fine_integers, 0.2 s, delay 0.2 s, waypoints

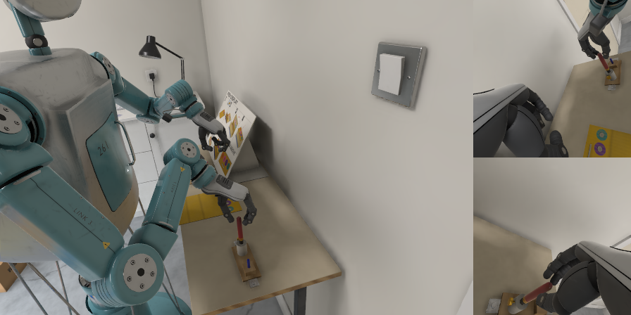R 426 -79 870, 7 -2 -100, 94 -34 7, 24, tips 15 27 125, 24 66 125, 7 66 125. L 389 173 943, 5 -4 -100, -87 50 -6, 10, tips 17 -29 106, 18 -65 107, 6 -43 74. Base. Camera 401 -644 1353, 6 88 -47, 99 -11 -8
42565,-7872,87014,25281,17635,623,2393,1490,2741,12465,2398,6626,12522,656,6643,12494,38858,17282,94283,-15580,26923,-900,1008,1696,-2889,10579,1759,-6480,10728,631,-4313,7392,0,0,0

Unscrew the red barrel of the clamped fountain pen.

42588,-7900,86123,25726,16962,599,2410,1479,2707,12471,2332,6644,12526,654,6665,12503,38984,15569,93019,-15008,27285,-1041,1163,1690,-2796,10615,1679,-6542,10784,665,-4397,7484,-9,-20,-1
